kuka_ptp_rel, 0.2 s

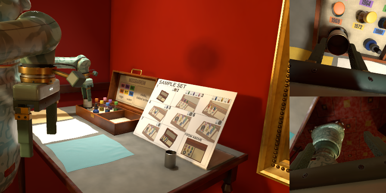R joints 120 57 -81 137 -109 123 -141, 352 -213 1008, 0 0 -100, 0 -100 0, 110. L joints 100 122 -87 100 -122 99 -12, 244 674 907, 11 9 -99, 64 -77 0, 48. Torso joints 224. Base. Camera 557 -681 1200, 2 98 -19, 100 -1 5

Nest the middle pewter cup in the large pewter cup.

R: PTP_REL {A1 -0.07, A2 -0.02, A3 -0.04, A4 0.01, A5 -0.04, A6 -0.05, A7 0.04}
L: PTP_REL {A1 0.07, A2 0.01, A3 -0.30, A4 0.04, A5 0.03, A6 -0.27, A7 0.15}
L: GRIP(41.6)
